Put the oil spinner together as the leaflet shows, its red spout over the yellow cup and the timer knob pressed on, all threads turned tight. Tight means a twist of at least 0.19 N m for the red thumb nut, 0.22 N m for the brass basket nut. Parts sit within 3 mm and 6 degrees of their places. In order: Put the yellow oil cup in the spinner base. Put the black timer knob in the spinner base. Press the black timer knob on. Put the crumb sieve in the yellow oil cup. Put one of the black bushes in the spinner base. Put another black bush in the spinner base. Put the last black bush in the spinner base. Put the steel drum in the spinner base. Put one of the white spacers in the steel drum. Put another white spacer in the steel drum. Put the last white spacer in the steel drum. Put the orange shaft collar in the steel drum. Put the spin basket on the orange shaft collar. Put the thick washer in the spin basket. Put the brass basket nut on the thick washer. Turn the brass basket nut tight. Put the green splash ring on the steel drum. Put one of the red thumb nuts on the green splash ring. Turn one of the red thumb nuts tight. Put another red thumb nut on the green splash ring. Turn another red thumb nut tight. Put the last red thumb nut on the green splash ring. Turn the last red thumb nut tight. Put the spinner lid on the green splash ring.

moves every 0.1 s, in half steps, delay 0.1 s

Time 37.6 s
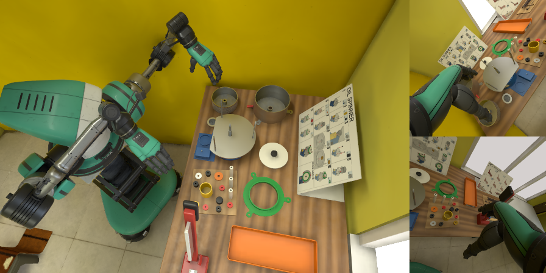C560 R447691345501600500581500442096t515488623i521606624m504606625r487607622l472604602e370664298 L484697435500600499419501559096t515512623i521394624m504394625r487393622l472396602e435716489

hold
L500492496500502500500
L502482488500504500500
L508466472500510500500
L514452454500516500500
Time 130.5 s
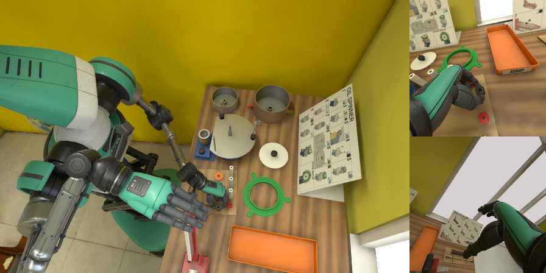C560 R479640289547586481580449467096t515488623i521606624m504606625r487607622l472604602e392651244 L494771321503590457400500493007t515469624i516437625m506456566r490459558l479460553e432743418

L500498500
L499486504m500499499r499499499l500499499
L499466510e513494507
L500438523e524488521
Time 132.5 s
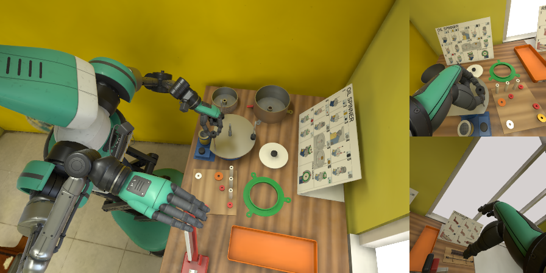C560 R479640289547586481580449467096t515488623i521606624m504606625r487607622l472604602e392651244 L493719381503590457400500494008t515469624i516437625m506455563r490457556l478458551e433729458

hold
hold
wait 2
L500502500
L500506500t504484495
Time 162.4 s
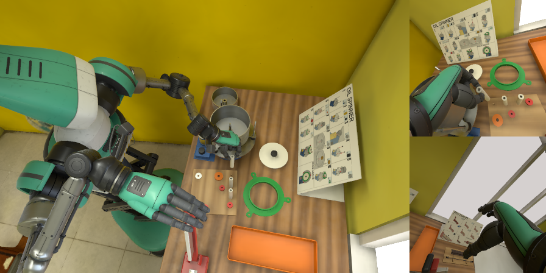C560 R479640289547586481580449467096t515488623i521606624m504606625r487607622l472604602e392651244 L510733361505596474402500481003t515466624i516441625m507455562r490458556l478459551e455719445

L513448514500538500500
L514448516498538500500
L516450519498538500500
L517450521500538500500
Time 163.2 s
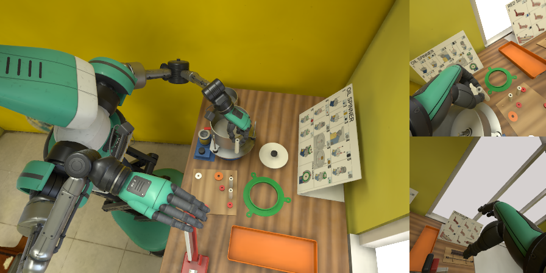C560 R479640289547586481580449467096t515488623i521606624m504606625r487607622l472604602e392651244 L516713368491596474406501535003t515466624i516441625m507455562r490458556l478459551e457708454

L525460531498538500500
L527464532500538500500
L528466534500538498500
L530468535500540498500
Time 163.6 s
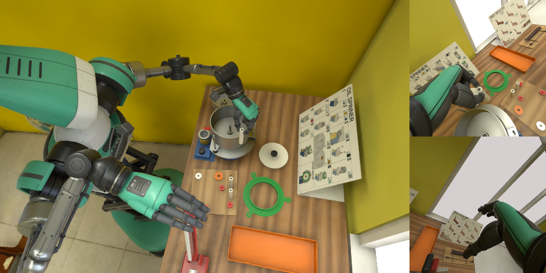C560 R479640289547586481580449467096t515488623i521606624m504606625r487607622l472604602e392651244 L520705375485596477419501558003t515466624i516441625m507455562r490458556l478459551e459704454

L532472537498538500500
L531476539500538500500
L531482539500538498500
L533484539500538498500
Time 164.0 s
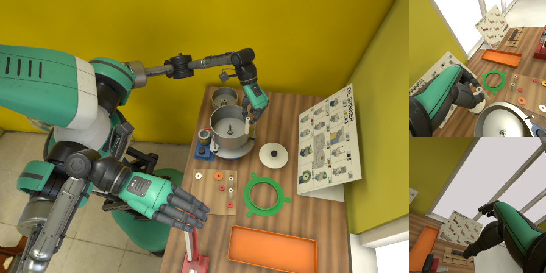C560 R479640289547586481580449467096t515488623i521606624m504606625r487607622l472604602e392651244 L526699382480596481438503578003t515466624i516441625m507455562r490458556l478459551e463699451

L533490541500538500500
L533498541500538500500
L530508535500536498500
L524518529500530498500
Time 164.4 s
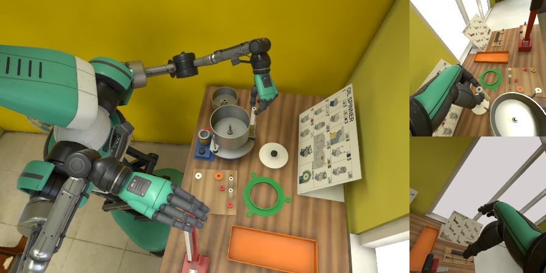C560 R479640289547586481580449467096t515488623i521606624m504606625r487607622l472604602e392651244 L533697391476596486461503592003t515466624i516441625m507455562r490458556l478459551e468691445

L516520519500520498500
L508518510500512500500
L503510505
L500504502
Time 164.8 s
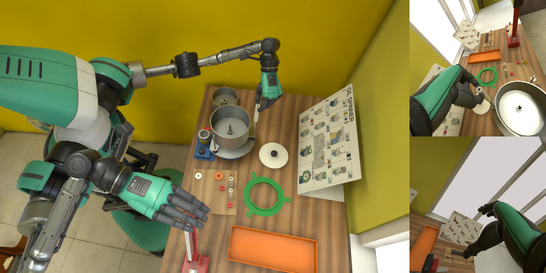C560 R479640289547586481580449467096t515488623i521606624m504606625r487607622l472604602e392651244 L536700395475596490476504597003t515466624i516441625m507455562r490458556l478459551e470687440

L500500500500500498500
hold
hold
hold
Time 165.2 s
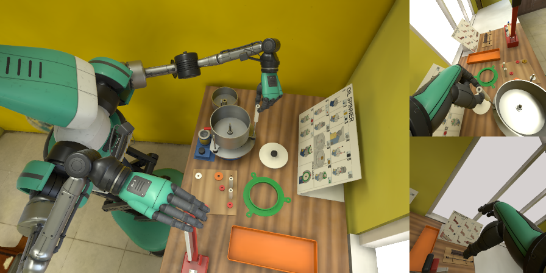C560 R479640289547586481580449467096t515488623i521606624m504606625r487607622l472604602e392651244 L537701395476597490477504597003t515466624i516441625m507455562r490458556l478459551e470687440

L500500502
L499502504
L499504504
hold
L500504500
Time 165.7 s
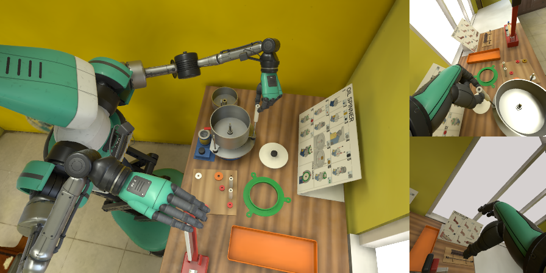C560 R479640289547586481580449467096t515488623i521606624m504606625r487607622l472604602e392651244 L537702396476597490477504597003t515466624i516441625m507455562r490458556l478459551e470687440

L500506500
L500508500
L500510500
L500510500
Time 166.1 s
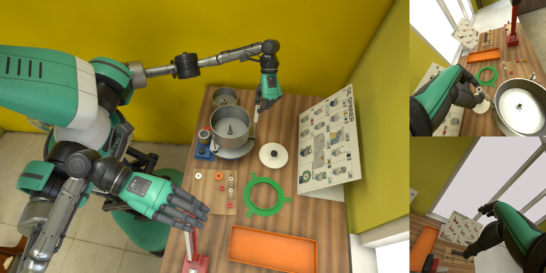C560 R479640289547586481580449467096t515488623i521606624m504606625r487607622l472604602e392651244 L537703396476597490477504597003t515466624i516441625m507455562r490458556l478459551e470688440

L500510500
L500510500
L500512500
L498512500
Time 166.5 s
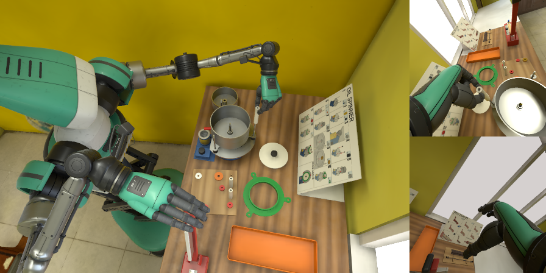C560 R479640289547586481580449467096t515488623i521606624m504606625r487607622l472604602e392651244 L537705396476597490477504597003t515466624i516441625m507455562r490458556l478459551e470689440

L498510500
L500508500
L500510500
L500508500
